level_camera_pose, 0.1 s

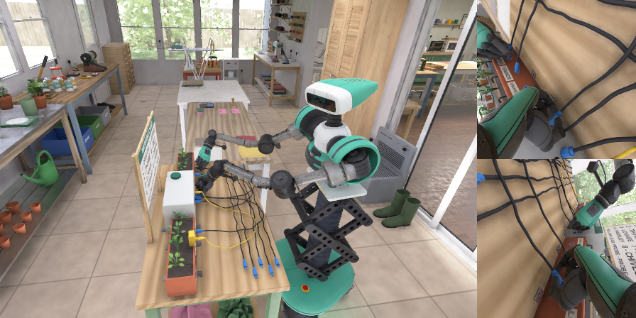R -214 832 1334, -55 83 -11, 19 -1 -98, 2, tips 18 34 106, 18 57 108, 6 45 63, -10 43 56, -22 42 51. L -176 841 1081, -48 72 -49, 29 -40 -87, 3, tips 19 -33 107, 18 -57 108, 7 -45 63, -10 -43 56, -22 -42 51. Base. Camera 864, 1 49 87, 100 -3 0
R446708583445583489519499402002t500500500i500500500m500500500r500500500l500500500 L456710520452572451529460413003t500500500i500500500m500500500r500500500l500500500 B500500500

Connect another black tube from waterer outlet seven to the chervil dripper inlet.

R446708583445583489519499402000t501507496i501493496m500500501 L455710520452572451529460413000t500492496i501508496
